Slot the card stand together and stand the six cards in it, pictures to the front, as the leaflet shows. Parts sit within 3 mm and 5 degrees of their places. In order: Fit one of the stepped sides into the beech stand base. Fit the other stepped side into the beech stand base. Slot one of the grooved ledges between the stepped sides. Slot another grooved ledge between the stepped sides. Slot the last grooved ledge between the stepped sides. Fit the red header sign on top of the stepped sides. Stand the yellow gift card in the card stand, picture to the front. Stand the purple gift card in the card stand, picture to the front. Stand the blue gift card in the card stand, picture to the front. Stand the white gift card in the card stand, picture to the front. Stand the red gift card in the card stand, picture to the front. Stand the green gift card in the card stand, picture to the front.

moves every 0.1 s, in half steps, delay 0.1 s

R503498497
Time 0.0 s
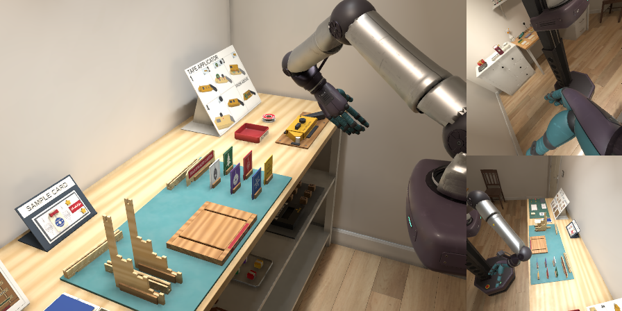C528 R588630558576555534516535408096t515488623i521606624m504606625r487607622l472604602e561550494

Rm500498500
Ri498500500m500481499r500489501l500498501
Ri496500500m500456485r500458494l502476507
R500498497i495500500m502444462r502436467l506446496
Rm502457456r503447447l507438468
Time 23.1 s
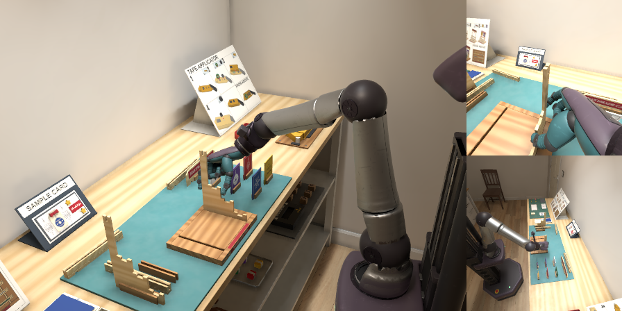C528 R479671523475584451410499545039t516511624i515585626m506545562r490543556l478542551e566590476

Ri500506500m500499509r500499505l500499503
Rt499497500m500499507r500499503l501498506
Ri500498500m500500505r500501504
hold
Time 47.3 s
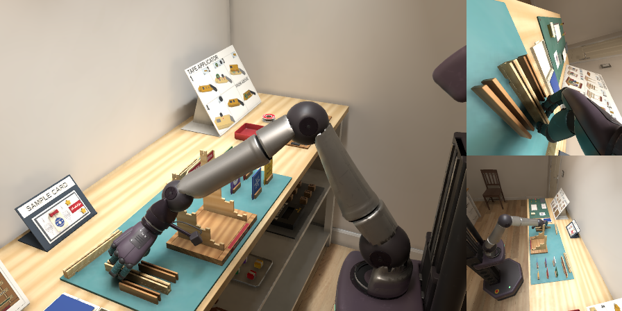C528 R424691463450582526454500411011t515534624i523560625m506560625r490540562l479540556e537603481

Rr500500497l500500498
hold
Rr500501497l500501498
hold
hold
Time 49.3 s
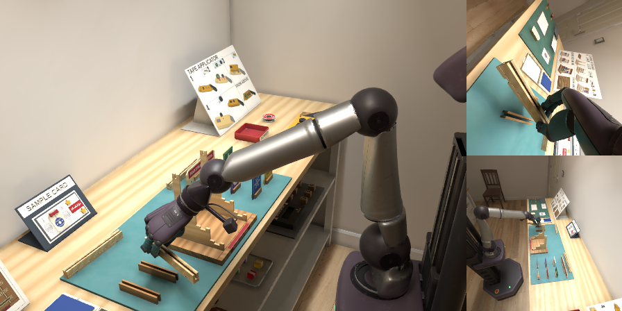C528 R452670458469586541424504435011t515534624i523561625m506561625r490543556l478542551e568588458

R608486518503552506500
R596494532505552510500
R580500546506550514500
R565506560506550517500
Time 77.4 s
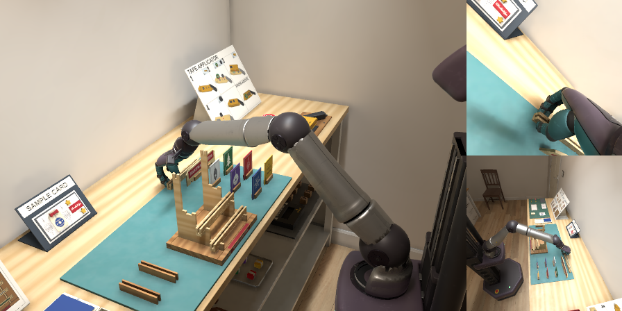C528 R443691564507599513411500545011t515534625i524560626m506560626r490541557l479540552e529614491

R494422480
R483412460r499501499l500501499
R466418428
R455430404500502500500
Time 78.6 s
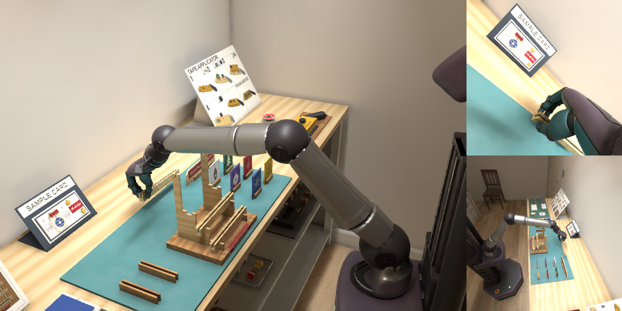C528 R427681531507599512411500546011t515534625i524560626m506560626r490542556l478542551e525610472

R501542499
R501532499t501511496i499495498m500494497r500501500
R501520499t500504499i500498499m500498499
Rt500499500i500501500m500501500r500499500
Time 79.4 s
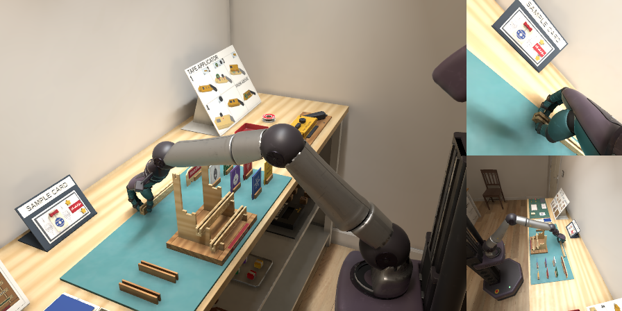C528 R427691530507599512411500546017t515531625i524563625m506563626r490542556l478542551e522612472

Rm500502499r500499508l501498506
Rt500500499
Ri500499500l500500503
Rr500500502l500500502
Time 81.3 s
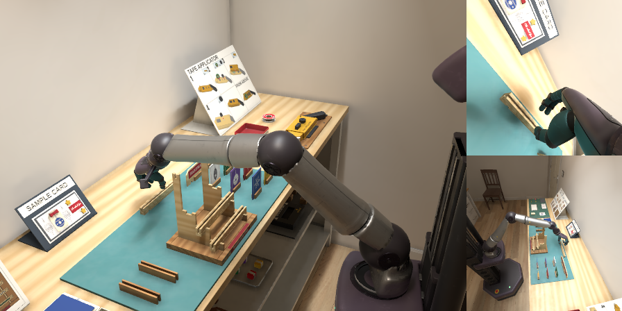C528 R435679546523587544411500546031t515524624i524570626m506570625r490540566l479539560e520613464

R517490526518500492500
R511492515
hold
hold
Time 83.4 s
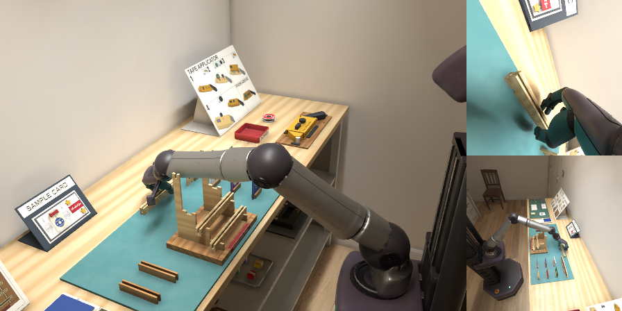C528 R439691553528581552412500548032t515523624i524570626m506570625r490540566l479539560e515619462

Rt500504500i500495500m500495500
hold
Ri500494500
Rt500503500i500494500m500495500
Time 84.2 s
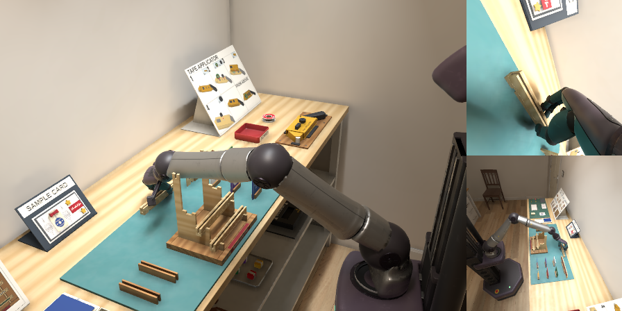C528 R439691553528581552412500548015t515530624i524560626m506561625r490540566l479539560e515620462

Rt500499500i500499499m500495500
Rt500501500i500499500m500499500
Rt500506499i499497499m500499499r500500499l500501499
Rt501512497i499495499m500497498r500500497l501500497
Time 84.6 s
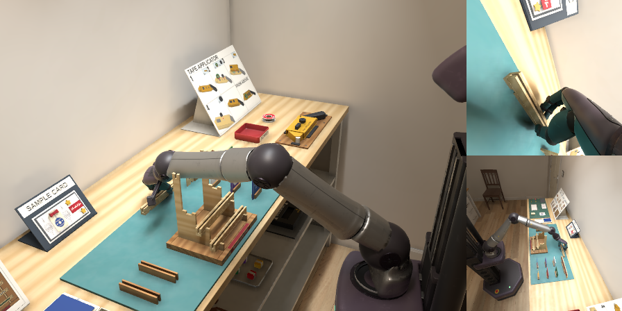C528 R439691553528581552412500548014t515529624i524558625m506558626r490540566l479539560e515620462

Rt501514496i498493498m499495497
Rr500500497l501501497
Rt501513496i499492497m499493497r500500497l501501497
hold
Rr500500497l500500498
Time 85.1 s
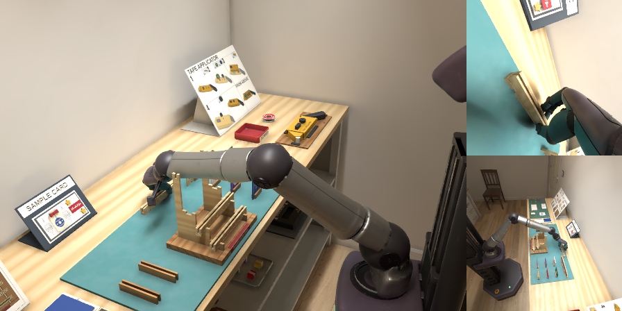C528 R439691553528581552412500548011t515531624i524557625m506558625r490540562l479540556e515620462

Ri498493498r500500497l500500498
hold
Rm500494498r500501497l500501498
hold
hold
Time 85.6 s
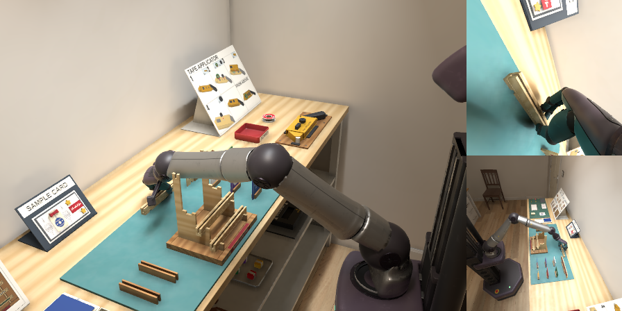C528 R439691553528581552412500548011t515531624i523557626m506557625r490540558l479540553e515620462

R503476500m500494497r500501499l500501499
R503454500
R506428497
R512412490t502513496r499501499
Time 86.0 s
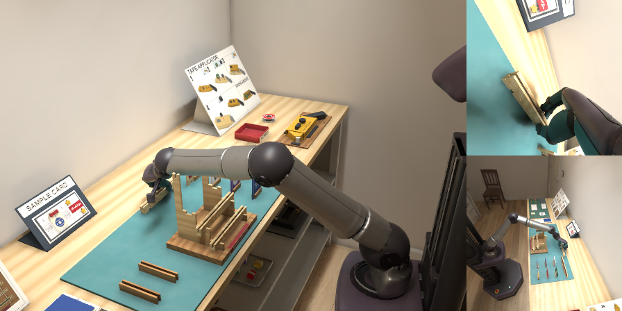C528 R439687553529581552412500548011t515531624i523557626m507557625r490541557l478542551e515618462

R526396478502500504500
R538384467503500506500
R551378460505500507500
R553374457505500507500
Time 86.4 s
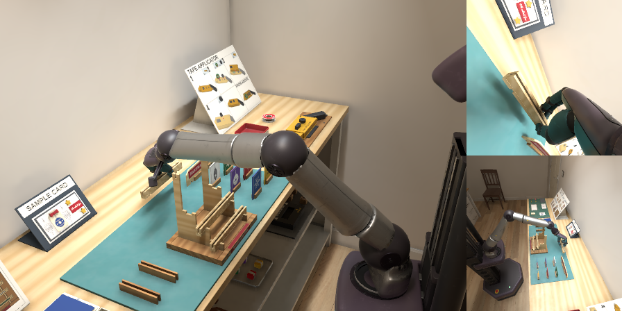C528 R443671550527581553412498548011t515531624i523557626m507557625r490542556l478542551e522611460

R555374455503500506500
R556374454502500507500
R560378449503500508500
R569384443503500508500
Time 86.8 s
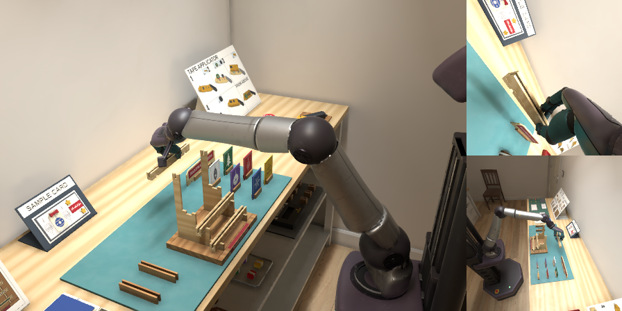C528 R451651543523580555412493548011t515531624i523557626m507557625r489542556l478542551e535601454

R578398433506500508500
R589414424505500510500
R597436415505500510500
R601458411505500510500
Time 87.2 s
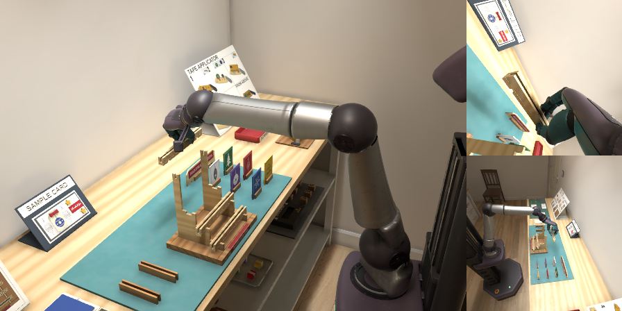C528 R463635532519580557413487547011t515531624i523557626m507557625r489542556l478542551e553592449

R596494411505500510500
R583532416506500508500
R552576429505500507500
R522606444503498506500
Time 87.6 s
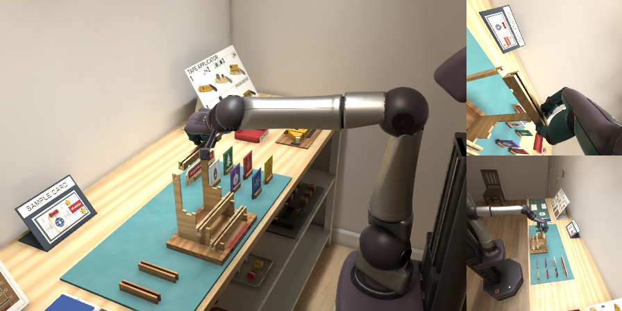C528 R477634518514579559413481546011t515531624i523557626m507557625r489542556l478542551e578587454

R496622461
R483622471501500501500
R482604484501500501500
R487580493
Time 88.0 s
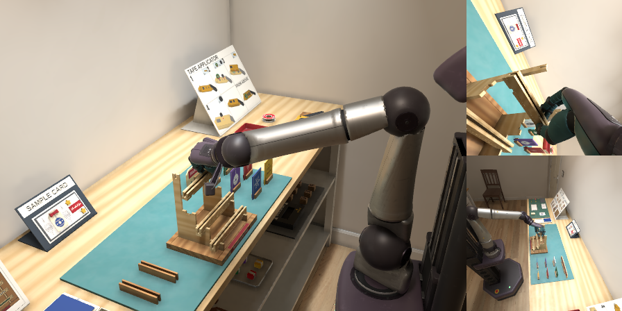C528 R477653512513578561414479546011t515531624i523557626m507557625r489542556l478542551e579587454

R494552500
R500528503499500501500
hold
R501502501
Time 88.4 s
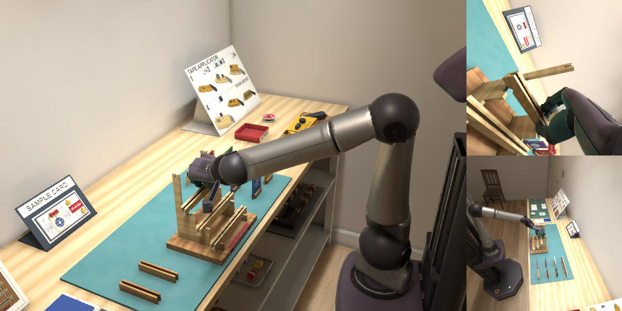C528 R475661511512578561414478545011t515531624i523557626m507557625r489542556l478542551e572588448

hold
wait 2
R501500501499498501500
R501500501499498504500
R500502503497496506500
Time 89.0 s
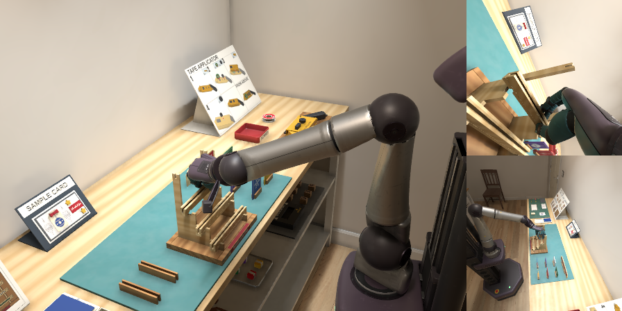C528 R475662511511579561414478545011t515531624i523557626m507557625r489542556l478542551e572588448

R500502503496496507500
R499502501497496506500
R500504500
R501506501
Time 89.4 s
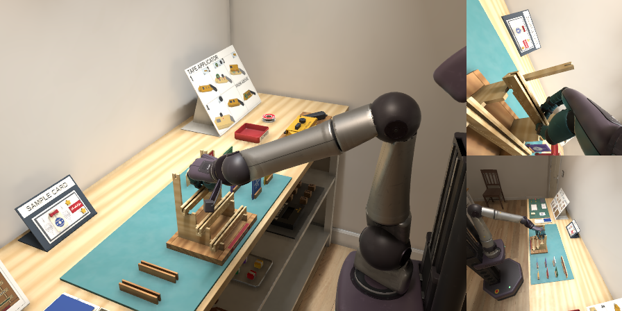C528 R475662511508580560414476544011t515531624i523557626m507557625r489542556l478542551e573587449

R501510501
R503512500
R503510500
R507508498
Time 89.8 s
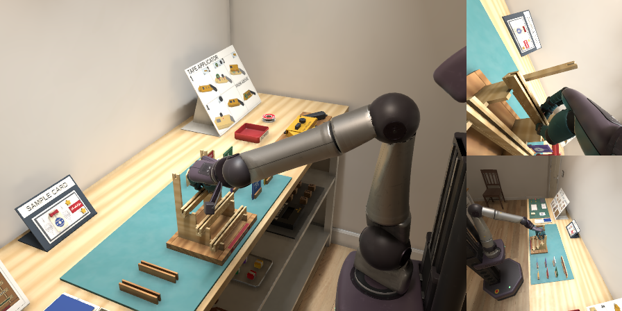C528 R475664511507580560413475544011t515531624i523557626m507557625r489542556l478542551e572588449

R510504498499500499500
R510504498496500496500
R506502500493500490500
R501502501491500483500
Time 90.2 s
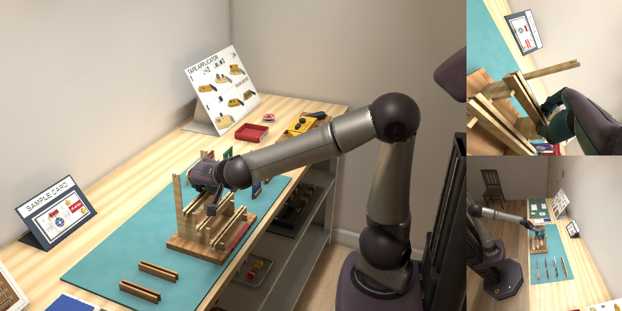C528 R476665511508580559413477544011t515531624i524557626m507557625r489542556l478542551e573587449

R497504503488500478500
R496506504488500475500
R495508506486500476500
R496508504489500479500
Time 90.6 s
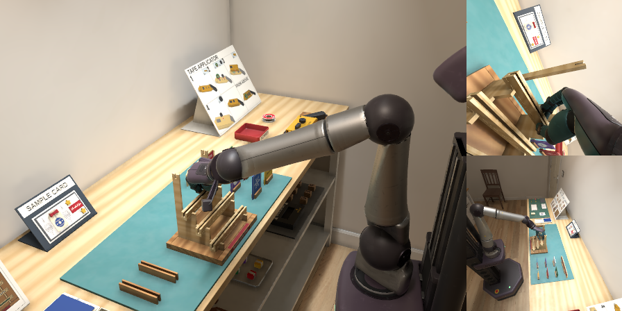C528 R475666511518582554411490545011t515531624i524557626m507558625r489542556l478542551e570588448

R497506503
R499504501
hold
hold
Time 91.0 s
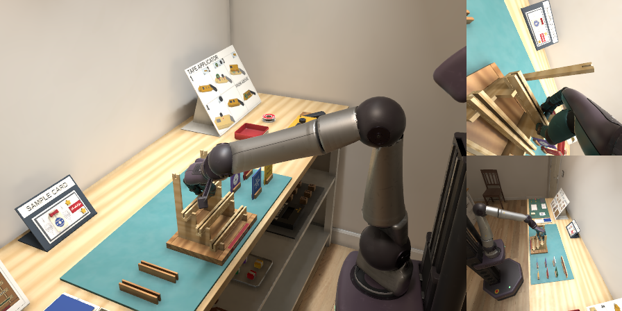C528 R475667511524583551411498545011t515531624i523557626m507557625r489542556l478542551e566589447

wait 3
Rt501506499i500496499m499497499
Rt500501500i500500501m500499500
Rt500498500i500502500m500502500
Rt500496500i500504500m501504500
Rt500494500i500511500m500509500r500499502l500499501
Ri500510499r501497503l500498504
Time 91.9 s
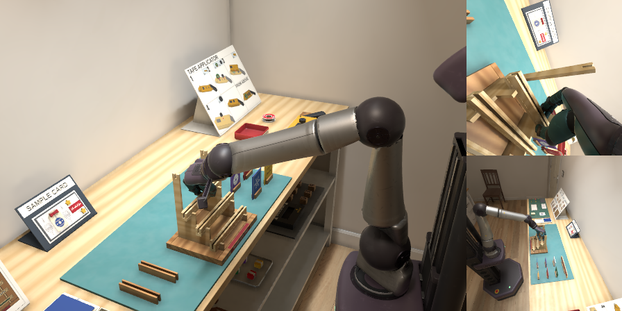C528 R475667511524583551411498545017t515527624i524560626m507560625r489542556l478542551e565589447

Rt500499500i500506499r500499506l500499503
Rt500502500i500501499r500499504l501498504
Rr500500503l501499504
Ri500499500r500500502l501499504
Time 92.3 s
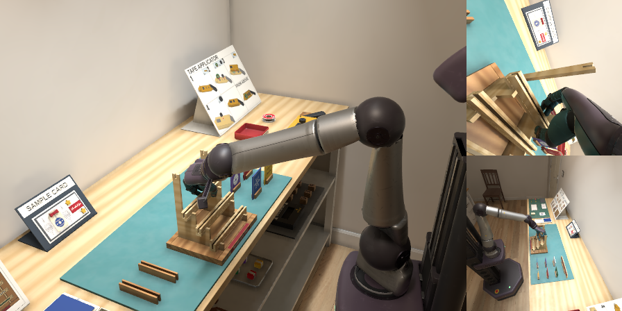C528 R475667512524583551411498545027t515525624i524568625m506567625r490540562l478539556e565589447

Rr500500502
Rr500500502
Rr500500502l500500501
Rr500500502
R503496500
R506476500
R503456503
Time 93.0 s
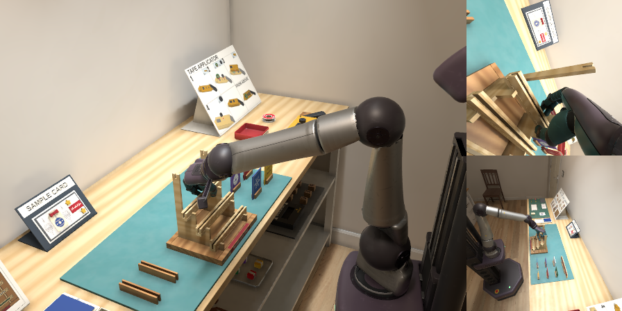C528 R475667512524583551411498545025t515526624i524567625m506567625r490540566l478539559e565589447

R484442523
R458446548
R429456574
R414466590
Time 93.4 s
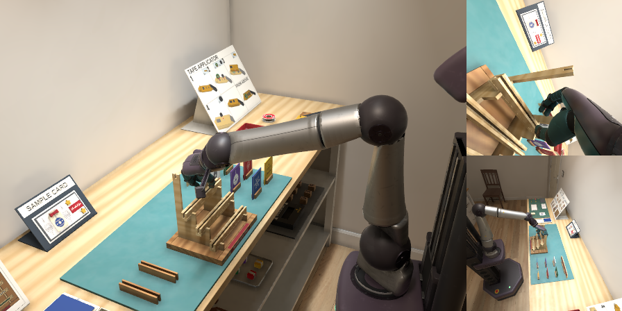C528 R473660514524583551411498545025t515526624i524567625m506567625r490540566l478539559e565589448

R410466597501500499500
R415466601
R435478609503502497500
R462500618
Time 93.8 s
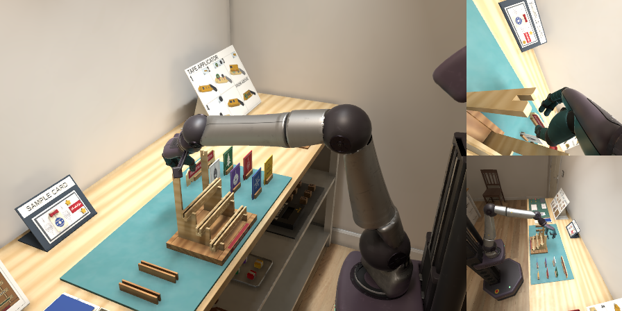C528 R459654528525582551411499545025t515526624i524567625m506567625r490540566l478539559e548594450

R491528622
R515548623503500500500
R529562619
R536566617
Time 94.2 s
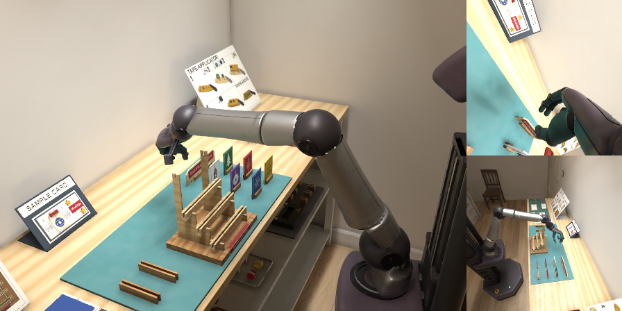C528 R454656547527582551411500546025t515526624i524567625m506567625r490540566l478539559e538599459

R539568617
R539566617500500500500
R539562615
R535558609
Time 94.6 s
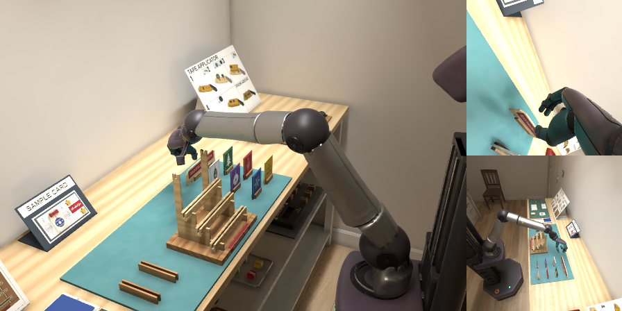C528 R460667566527581552411500546025t515526624i524567625m506567625r490540566l478539559e534603469

R530548591
R525538570
R514522543501500501500
R509510522
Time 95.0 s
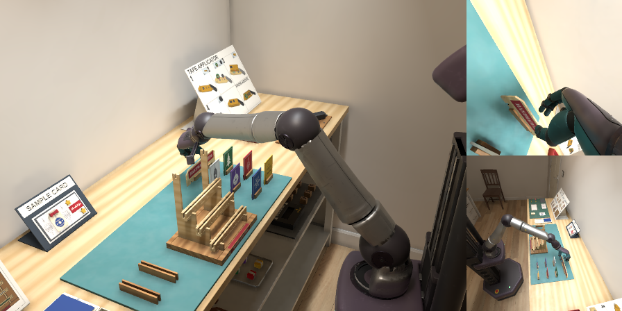C528 R464676581527581552411500546025t515526624i524567625m506567625r490540566l478539559e532607480

R503504508
hold
hold
hold
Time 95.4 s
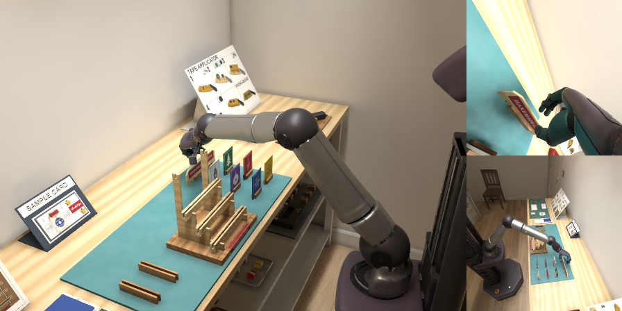C528 R465677584527581552411500546025t515526624i524567625m506567625r490540566l478539559e531608482

R503498500
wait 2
R504516504
R506534508
R509550511501500499500
R507552510
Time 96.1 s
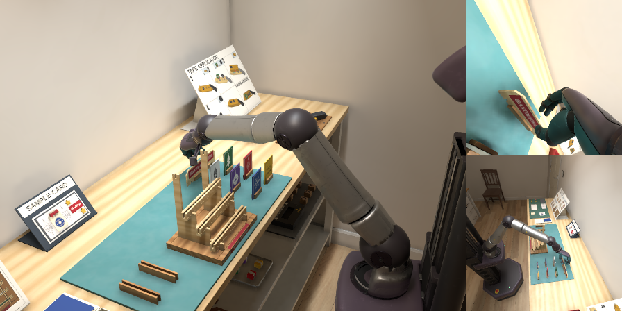C528 R466679585527581552411500546025t515526624i524567625m506567625r490540566l478539559e531608482

R507544507
R504534504500500500500
R503520503
hold
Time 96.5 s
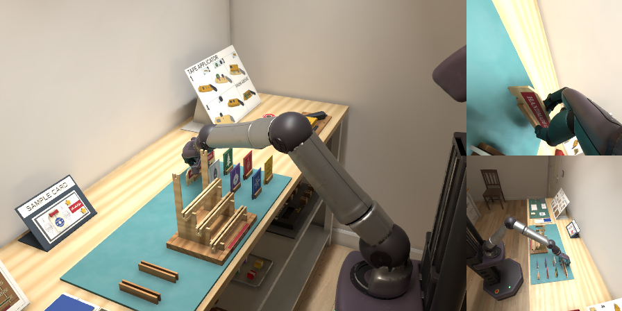C528 R467687586527580553411500546025t515526624i524567625m506567625r490540566l478539559e528611484

hold
Rt500505500i500495500m500495500
hold
Ri500495500m500495500
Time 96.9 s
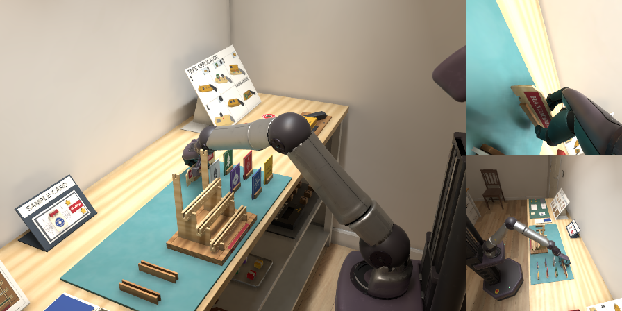C528 R467688587528581552411500547024t515527624i524566625m506566625r490540566l478539559e528611484

Rt500504500i500495500m500495500
Rt500504500i500495500m500495500
Rt500504500i500495500m500495500
Rt500504500i500499500m500494500
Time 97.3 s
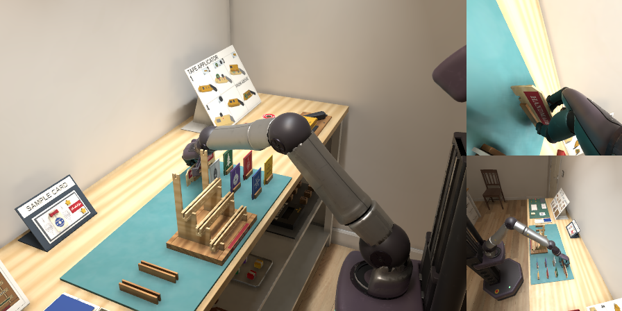C528 R467688586528581552411500547011t515533624i524560626m506559626r490540566l478539559e528611484

Rt500504500m500494500
Rt500504500m500494499
Rt500504500m500498499
Rt500503499i499496499m500498499
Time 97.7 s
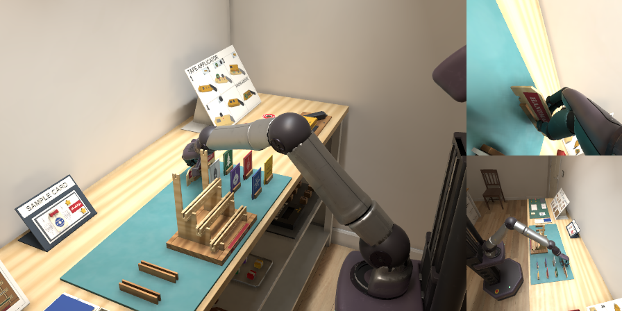C528 R467688586527581552411500547005t515537625i524559626m507553626r490540566l478539559e528611484

Rt501507497i499494498m499496498r500501498l501501498
Rt501508497m499495497r500500497
Ri499494498m499494497l501501497
Rr500500497
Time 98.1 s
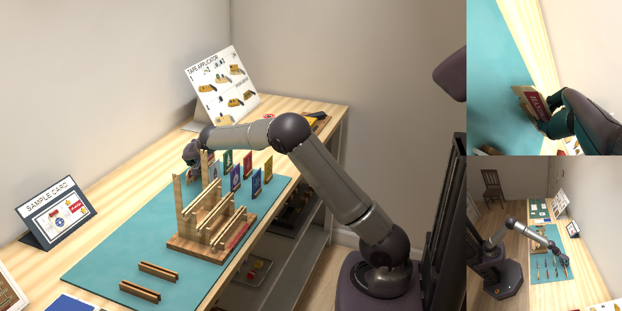C528 R467688587527581552411500546002t515538624i524557625m506553626r490540564l479540558e528611484

Ri500496499r500500497l500500498
Ri500498500l500500498
Rr500500497l500500498
hold
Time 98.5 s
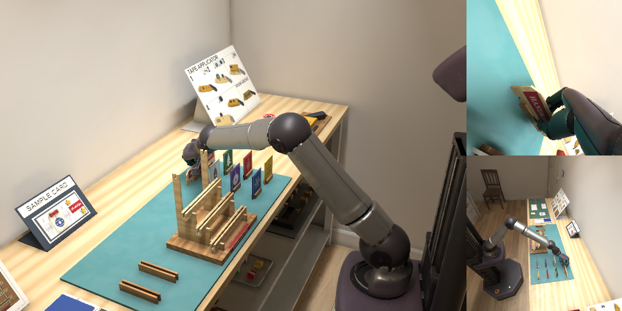C528 R467688587527581553411500546001t515538624i523555625m506553625r490540561l479540555e528611484

R503490500t500508498r500501497l500501498
R503470500
R497446489
R486424474502500504500m500493497r500501498l500501498
R473414450503500506500
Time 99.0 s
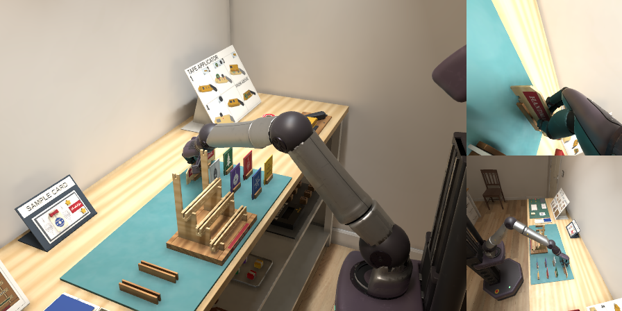C528 R467685586528581552412500547000t515539624i523555625m506553625r490541558l478541553e529610484

R459412429505500510500t500504498i500500499m500496498r500501499
R455410413506500511500r499501501l500500501
R459412400506500511500
R470412394506500511500i500499500l501499501
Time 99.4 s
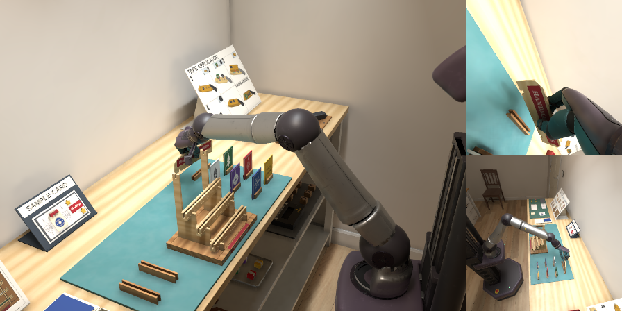C528 R461672577524581554411495546001t516538624i524556625m507552625r490542556l478542551e532605475

R484414387506500511500
R494416386506502511500e540466409
R500418383505502510500e546468412
R502420382505500510500
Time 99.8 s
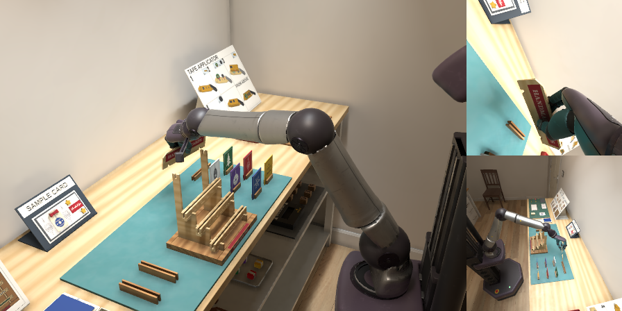C528 R457658560519580557412488546001t516538624i524556625m507552625r490542558l478541552e537600462

R505420382505500510500t499506498i500498499
R512422383505500510500t499507498m499496498
R521424383505500510500t499508498i499498499r500501499
R529428383505500510500l500501499
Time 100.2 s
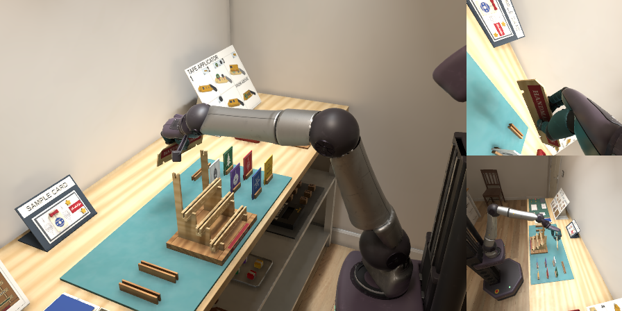C528 R457645541514579559413482545001t515538624i524556625m507552625r490542558l478541552e547595449

R538430382503502508500
R541436385505502507500m500495498r500500499
R542440389505502507500
R537460409
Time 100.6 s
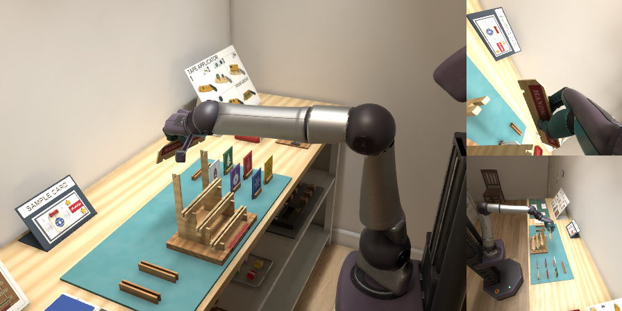C528 R461634522510579561414476545000t515539624i523557625m506552625r490543557l478542551e562590443

R529492437502500504500
R517514464
R509520484
R505512494t498504498i500499500m499496498
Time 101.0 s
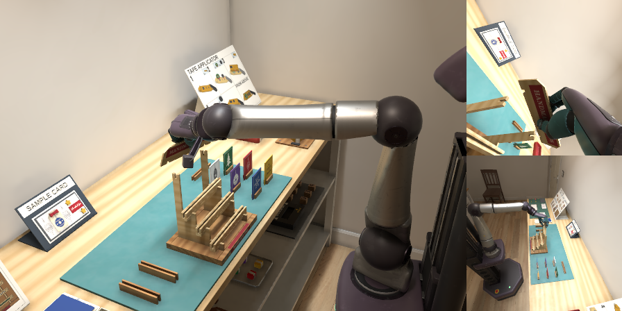C528 R466630510508578562415473545000t515539624i523556625m507552625r490543556l478542551e573588445

Rr500500501l501499501
hold
R503500500
hold
